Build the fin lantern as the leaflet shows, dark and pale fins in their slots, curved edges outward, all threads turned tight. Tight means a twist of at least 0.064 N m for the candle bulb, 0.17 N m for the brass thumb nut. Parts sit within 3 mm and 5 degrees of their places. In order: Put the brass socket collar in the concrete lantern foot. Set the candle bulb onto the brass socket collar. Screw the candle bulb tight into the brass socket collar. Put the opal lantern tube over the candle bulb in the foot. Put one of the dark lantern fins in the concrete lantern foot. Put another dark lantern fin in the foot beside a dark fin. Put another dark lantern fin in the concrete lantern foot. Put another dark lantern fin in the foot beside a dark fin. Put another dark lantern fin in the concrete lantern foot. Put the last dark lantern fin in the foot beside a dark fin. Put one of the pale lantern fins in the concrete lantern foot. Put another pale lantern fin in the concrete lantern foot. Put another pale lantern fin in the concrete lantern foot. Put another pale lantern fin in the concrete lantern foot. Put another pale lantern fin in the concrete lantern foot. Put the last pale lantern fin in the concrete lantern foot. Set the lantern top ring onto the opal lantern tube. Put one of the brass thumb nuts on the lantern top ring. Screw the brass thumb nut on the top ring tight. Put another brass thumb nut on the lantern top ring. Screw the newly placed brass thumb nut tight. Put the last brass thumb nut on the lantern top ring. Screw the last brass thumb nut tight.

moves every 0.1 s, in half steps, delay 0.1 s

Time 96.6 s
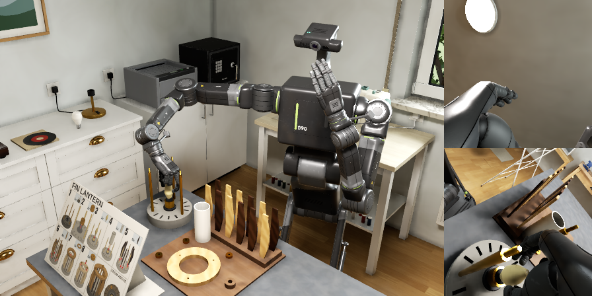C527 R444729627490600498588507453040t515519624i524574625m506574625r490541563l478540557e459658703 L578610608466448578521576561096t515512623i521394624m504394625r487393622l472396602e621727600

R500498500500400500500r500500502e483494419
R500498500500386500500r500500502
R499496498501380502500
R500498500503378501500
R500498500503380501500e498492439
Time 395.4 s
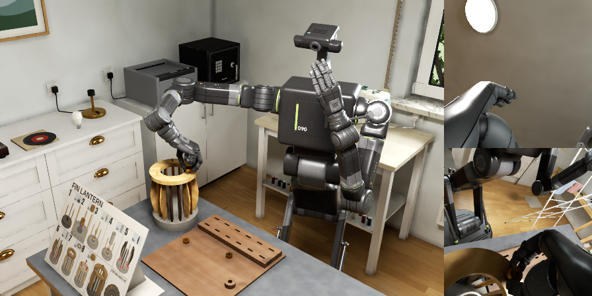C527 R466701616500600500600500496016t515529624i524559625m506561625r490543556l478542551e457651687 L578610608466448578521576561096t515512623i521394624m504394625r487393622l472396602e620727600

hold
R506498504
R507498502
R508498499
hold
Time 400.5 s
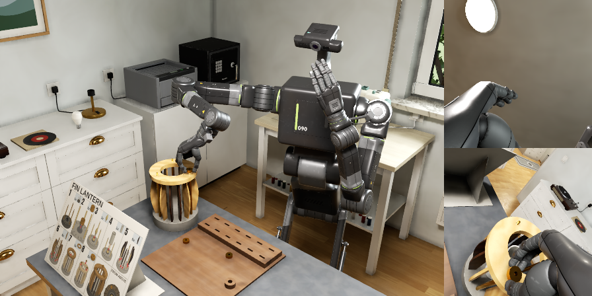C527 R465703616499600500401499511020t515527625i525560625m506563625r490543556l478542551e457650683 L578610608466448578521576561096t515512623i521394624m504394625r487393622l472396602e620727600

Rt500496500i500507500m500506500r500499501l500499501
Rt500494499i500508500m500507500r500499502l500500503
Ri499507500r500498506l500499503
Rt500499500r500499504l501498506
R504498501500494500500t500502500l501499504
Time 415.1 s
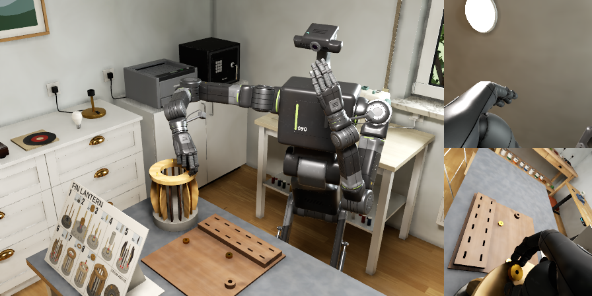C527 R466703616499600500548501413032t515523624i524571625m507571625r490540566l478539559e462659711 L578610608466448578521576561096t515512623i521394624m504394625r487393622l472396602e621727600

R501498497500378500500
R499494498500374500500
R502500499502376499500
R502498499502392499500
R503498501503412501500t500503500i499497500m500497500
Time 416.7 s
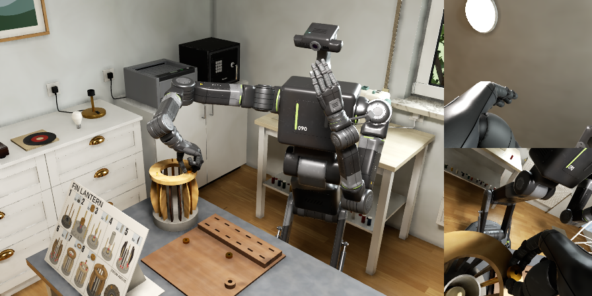C527 R466703616499600500592501538017t515530624i524562625m506562625r490540564l479540558e457648677 L578610608466448578521576561096t515512623i521394624m504394625r487393622l472396602e621727600

R503496501500564500500t500509498r500500497l500500498
R503496501500594500500r500500497l500500498
R503496501498612501500
R504496501498622501500t502511497m500494498r500500497l500501498
R504496501498624501500t502512497i499493498m500493498l500501498
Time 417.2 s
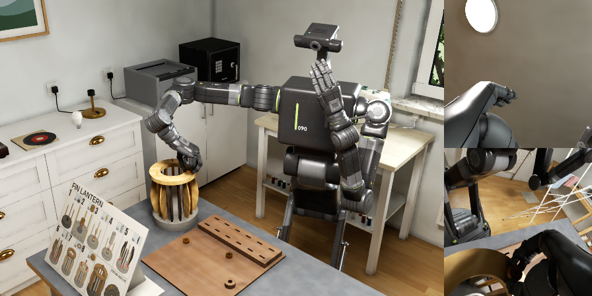C527 R466704616499600501598501479017t514530624i524562625m506562625r490540560l479540555e457652691 L578610608466448578521576561096t515512623i521394624m504394625r487393622l472396602e621727600

R504498499498620501500t502514496i499492498r500501497l500501498
R504498499498614501500l500501498
R504496499497606499500t503514496
R502496499497598499500m500493497r499501499e521524548 Le499500498
R502498499498594501500
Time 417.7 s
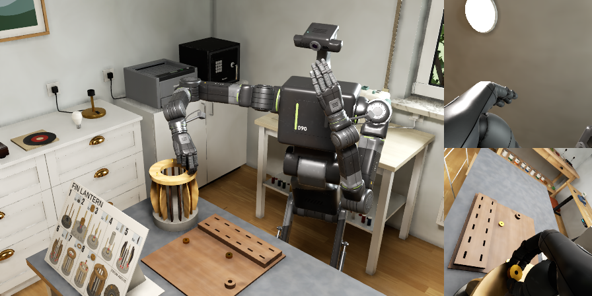C527 R466703616500600500533501406016t514530624i524561625m506562626r491541557l478542552e463659714 L578610608466448578521576561096t515512623i521394624m504394625r487393622l472396602e621727600

R504498499501594502500
R504498499501594502500r500502499
R504498499500594500500
R504496499500598500500
R504498499501604502500
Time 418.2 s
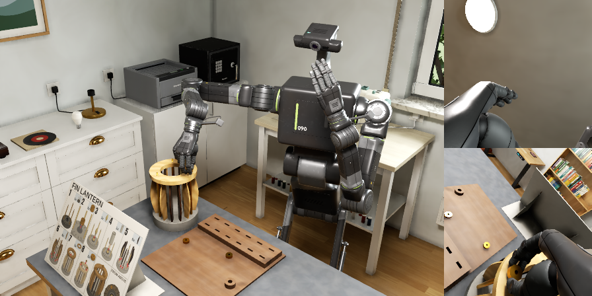C527 R466704616500600500454500411016t515531624i524561626m506562625r490543556l478542551e464660715 L578610608466448578521576561096t515512623i521394624m504394625r487393622l472396602e621727600

R501498497503614501500e470458394
R501496497503618501500
R502496499503610501500
R502496499503592503500
R502496499503556503500
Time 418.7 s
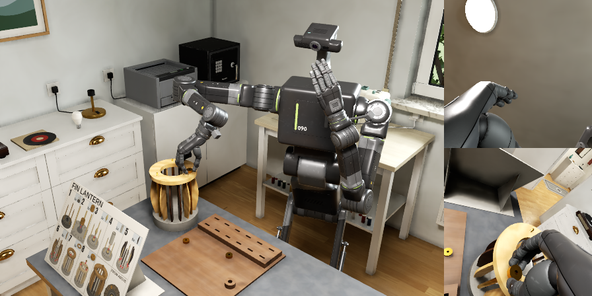C527 R466704615501600499401501486016t515531624i524561626m506562625r490543556l478542551e457651691 L578610608466447578521576561096t515512623i521394624m504394625r487393622l472396602e621727600

R502496499503524501500
hold
hold
hold
hold
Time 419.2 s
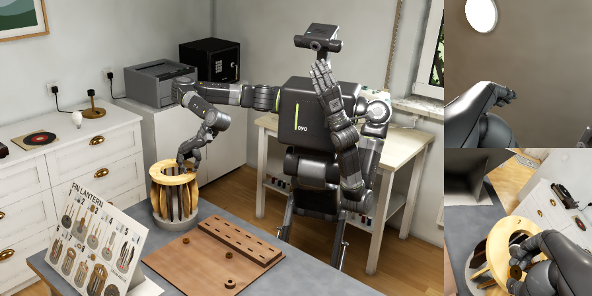C527 R466703615500600500401500512016t515530624i524561626m506562625r490543556l478542551e457649683 L578610608466448578521576561096t515512623i521394624m504394625r487393622l472396602e621727600

Rt504514496i498492497
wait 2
Rt502508498i499495499m500496499
Rt500501500i500499500m500499500
Rt499499500i500501500m500501500
Rt499499500i500501500m500502500
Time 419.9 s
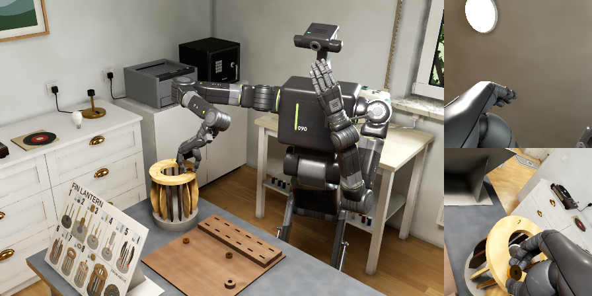C527 R466703615500600500401500511020t515528624i524563626m506564626r490543556l478542551e457649683 L578610608466448578521576561096t515512623i521394624m504394625r487393622l472396602e621727600

Rt500498500i500502500m500503500
R502496499t500498500i500503500m500503500
Rt500494500i500508500m500507500r500499502l500499502
Rt500496500m500505500r500498506l500499503
Rr500498504l500499503
Ri499501500r500497504l501498505
Rr500498504l501499504
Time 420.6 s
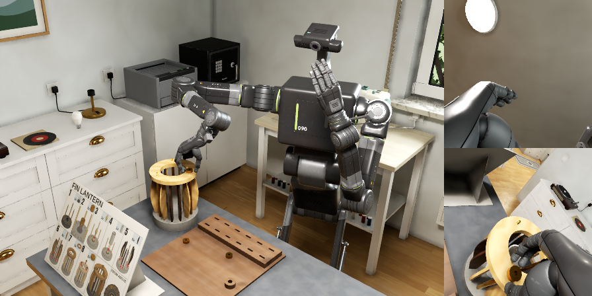C527 R466703615500600500401500511032t515524624i524571626m506571626r490541560l478541554e457649683 L578610608466448578521576561096t515512623i521394624m504394625r487393622l472396602e621727600

Rl500500503
R504498499500486500500l500500502
R504498499500456500500r500500502
R503498501500422500500
R503498503500396500500r500501501l501500501
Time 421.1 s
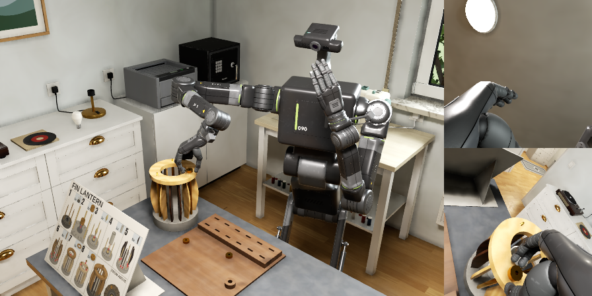C527 R466703615500600500400500498032t515523624i523570626m506571626r490539564l478539559e457650686 L578610608466447578521576561096t515512623i521394624m504394625r487393622l472396602e621727600

R503496503498386501500r500501501
R503496503498386501500
R503496501498392501500
R502498499498400501500
R501498497497406499500e520520540
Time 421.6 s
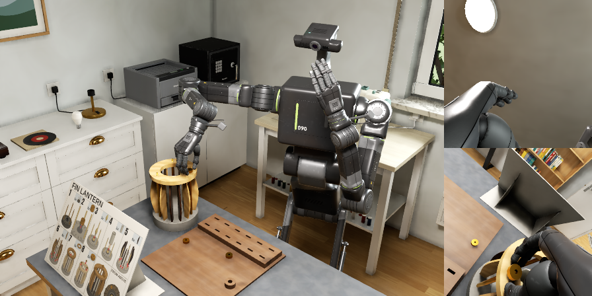C527 R466703616500600501442501418032t515523624i523570626m506571626r490540566l479539560e462658712 L578610608466448578521576561096t515512623i521394624m504394625r487393622l472396602e621727600

R501496497497408499500
R501496497499406498500
R499496498500406500500
R499498498500402500500
R502498499500396500500
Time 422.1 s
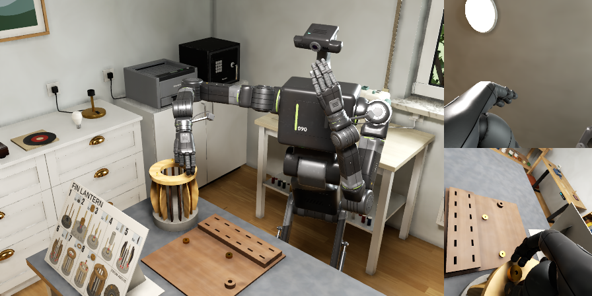C527 R466703616500600501520501402032t515523624i523570626m506571626r490540566l479539560e464660715 L578610608466448578521576561096t515512623i521394624m504394625r487393622l472396602e621727599

R502498499500390500500e475472428
R501498497500382500500e473462410 Le497498510
R501498497500378500500
R501498497500376500500
R502500499502380499500e492472391
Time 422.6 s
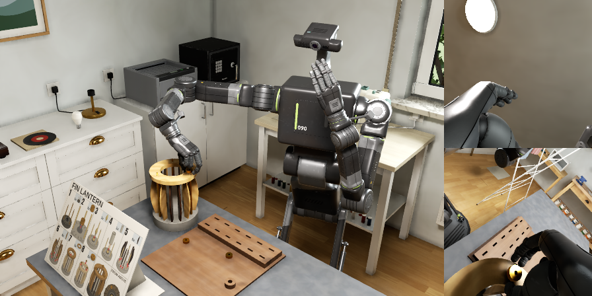C527 R466703616499600500593501462032t515523624i523570626m506571626r490540566l479539560e458653696 L578610608466447578521576561096t515512623i521394624m504394625r487393622l472396602e621727601

R502498499502396499500
R503496501503422501500t500505500i500494500m500494500
R503498501501458502500
Rt500505500i500493500m500494500
Rt500505500i500493499m500494499
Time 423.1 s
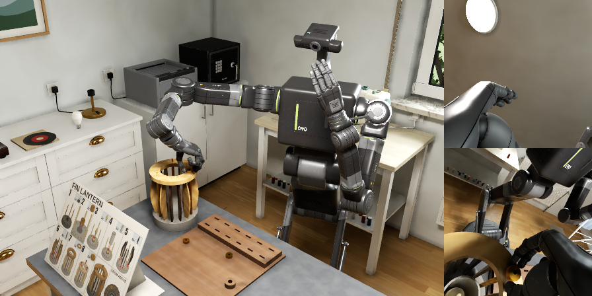C527 R466703615500600500593500538025t515527624i523566626m506566626r490540566l479539560e457649677 L578610607466447578521576561096t515512623i521394624m504394625r487393622l472396602e621727600

Rt500505500i500493500m500494500
R503498501t500499500i500498500m500497500
Rt501505499i499497499m500498499
Rt502511496i499495497m500496497r500500497l500500498
Rt502516495i499492497m499494496
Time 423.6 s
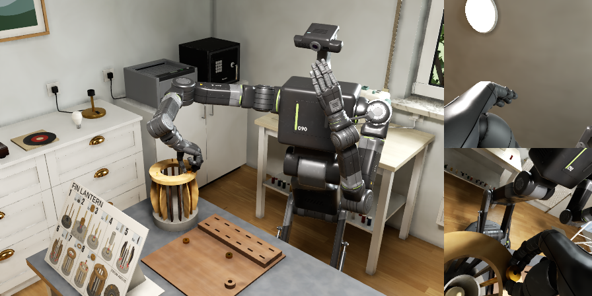C527 R466703616500600500592500538019t514528625i524562626m506562626r490540566l479539560e457649677 L578610608466448578521576561096t515512623i521394624m504394625r487393622l472396602e621727600

Rr500500497l500500497
R503498501500512500500m500493497r500500497
R503496501500540500500i499491498r500500497l501500498
R503496501500572500500t502510498i499493499m500495499r500500497l501501498e499506559
R503498503500602500500i499493498r500500497l501501498
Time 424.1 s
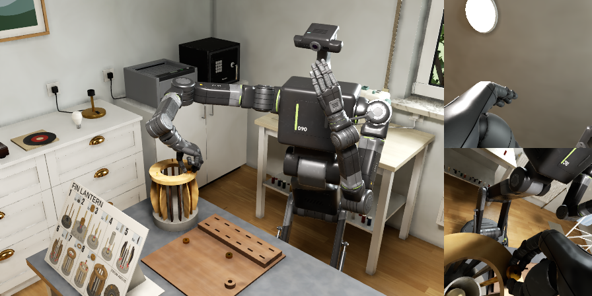C527 R466703615500600500596500528017t514530624i524562626m507562625r490540561l479539556e457649679 L578610608466447578521576561096t515512623i521394624m504394625r487393622l472396602e621727600

R503498503500618500500t503512497m499494498l500500498
R503498501498626501500t503514496i498492497m500493497r500501497l500500498
R503498501498622501500t504515496l500500498
R504498501498618501500l500501498
R504498499498612501500r499501499
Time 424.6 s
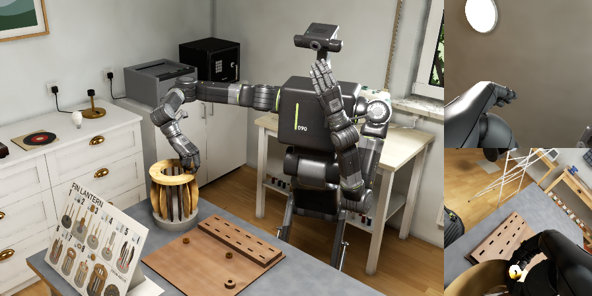C527 R466703616499600501576501435017t514530624i524561626m507562625r491541558l479540553e459655703 L578610608466448578521576561096t515512623i521394624m504394625r487393622l472396602e621727601

R504498499498604501500l500501499
R504498499497598499500e521520542
R504496499498594501500r500502499l500501499
R504498499500594500500
R504498499500594500500
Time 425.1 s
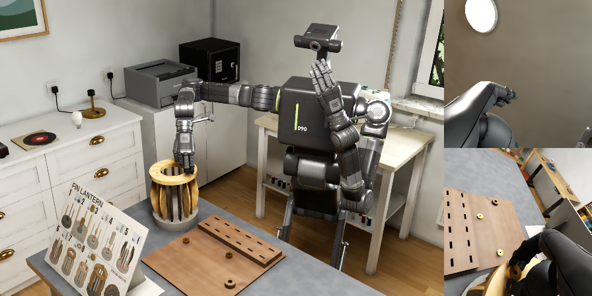C527 R466703616500600500497500400017t514530624i524561626m507562625r490542556l478542551e464661717 L578610608466448578521576561096t515512623i521394624m504394625r487393622l472396602e621728600

R504498499500596500500
R504498499501600502500
R503498497501608502500e473468414
R503498497501614502500e470456390
R501496497501616502500
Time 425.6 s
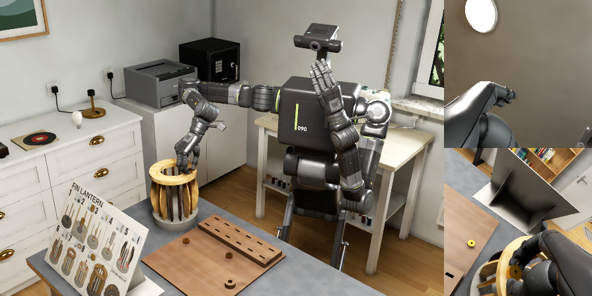C527 R466703616501600500422501438017t514530624i524561626m507562625r490543556l478542551e460657706 L578610608466448578521576561096t515512623i521394624m504394625r487393622l472396602e621727600

R501496497501604502500
R501496497503582501500t502510497i499495498m499495498e495472411
R502496499503546501500t501502500i500499500m500499500
R502496499t500499500i500501500m500501500
Rt500499500i500502500m500502500
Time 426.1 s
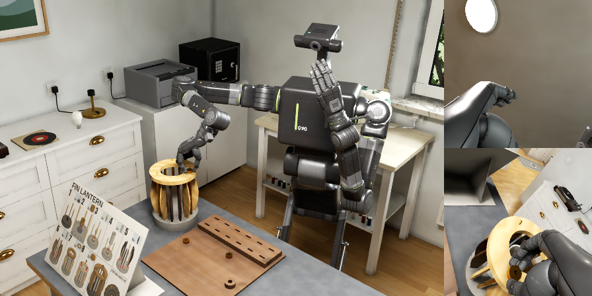C527 R466703615500600499400500510018t514529624i524561625m506563625r490543556l478542551e457649684 L578610608466447578521576561096t515512623i521394624m504394625r487393622l472396602e621727600

R502498499501500502500t501499500i500503500m500502500
Rt501498500i500503500m500503500
Rt501494500i500508500m500506500r500499502l500499501
Ri500506500r500497503l501497503
Rt500497500r500499505l500499504
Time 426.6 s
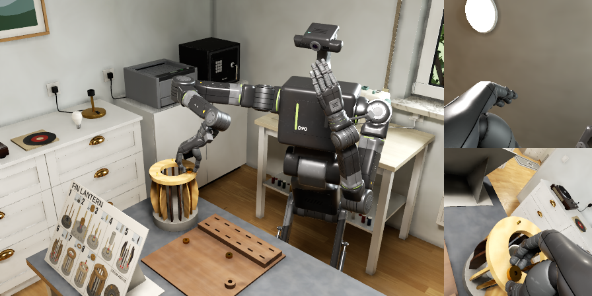C527 R466703615499600500401500511026t514525625i524566626m507567626r490543556l478542551e457648683 L578610608466448578521576561096t515512623i521394624m504394625r487393622l472396602e621727600

Rr500499503l500499503
R504496501500490500500t500501500r500501505l500499506
R504498501500462500500r500499505
R503498501500430500500r500499505
R503498501500402500500
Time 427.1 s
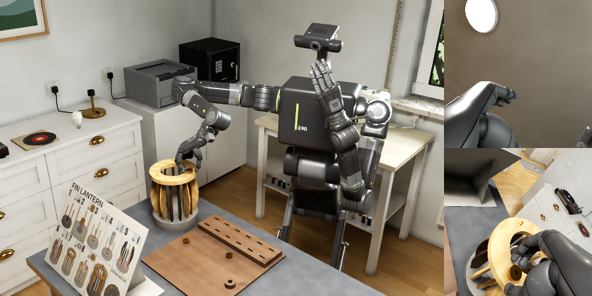C527 R466703615500600500400500501032t515523625i524570626m507570626r490541563l478539558e457649685 L578610608466447578521576561096t515512623i521394624m504394625r487393622l472396602e621727600

R503496501500388500500
R503496501500386500500
R503496501498390501500
R502496499498398501500
R502498499498404501500
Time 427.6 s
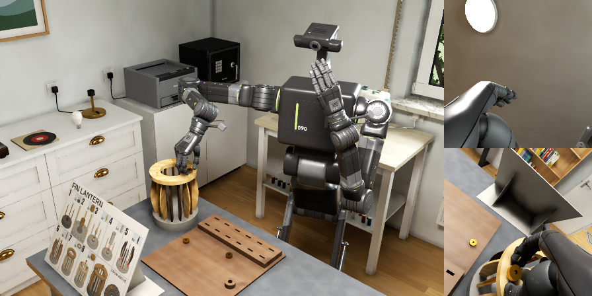C527 R466703616500600501439501421032t515523625i524570626m506570626r490540566l478539559e462658711 L578610608466448578521576561096t515512623i521394624m504394625r487393622l472396602e621727600

R501498497497406499500e514514523
R499498498499408498500
R499496498499408498500
R502498499499404498500
R502498499499398498500
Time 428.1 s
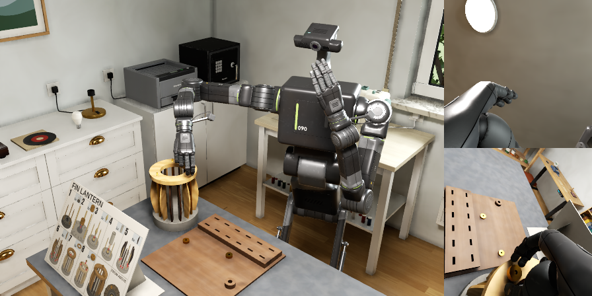C527 R466703616500600501525501403032t515523625i524570626m506570626r490540566l478539559e463659714 L578610608466448578521576561096t515512623i521394624m504394625r487393622l472396602e621727600

R501498497500392500500
R501498497500384500500e476466411
R501498497500378500500
R501496497500374500500e483464389
R502498499500378500500
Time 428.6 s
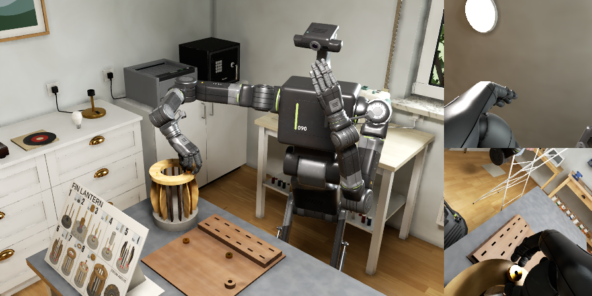C527 R466703616499600500591501458032t515523625i524570626m506570626r490540566l478539559e458653697 L578610608466448578521576561096t515512623i521394624m504394625r487393622l472396602e621727601

R502496499500392500500
R502498499502414499500t500504500i500496500m500496500e502482425
R503498501503452501500t500506500i500494500m500494500
R501498502501482502500i500494500
R501498504t500505500i500494500m500494500
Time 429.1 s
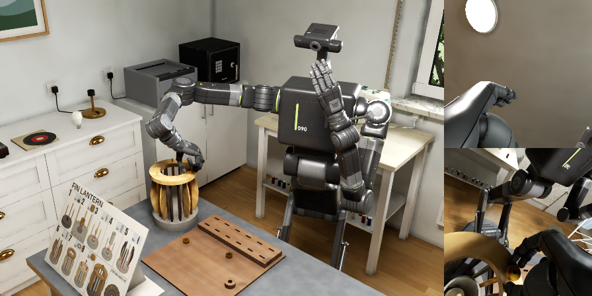C527 R466703615501600500593500537026t515526625i524567626m506567626r490540566l478539559e457648677 L578610608466447578521576561096t515512623i521394624m504394625r487393622l472396602e621727600

Rt500505500i500494500m500494500
Rt500502500i500494500m500499500
Rt501500499m500500499
Rt501507498i499497499m500495498
Rt501513496i498495497m499492497r500500497l501501498
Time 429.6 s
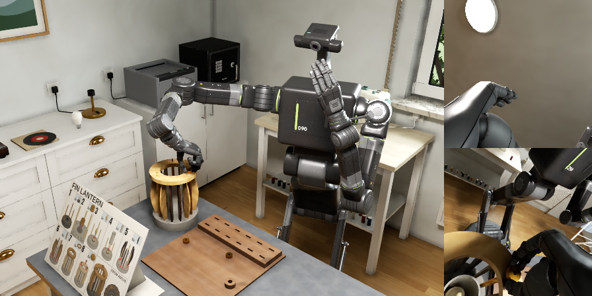C527 R466703616500600500592500539019t515528625i525561626m507564626r490540566l478539559e457648677 L578610608466448578521576561096t515512623i521394624m504394625r487393622l472396602e621727600

Rt501513497i498495498l501501497
R502498499500508500500r500500497
R502498499500536500500m500494498r500500497l501500498
R503498501501566502500t501511497i499494498r500500497l501500498
R503498501501596502500l500500498
R504498501498616501500m500493497r500500497l500500498
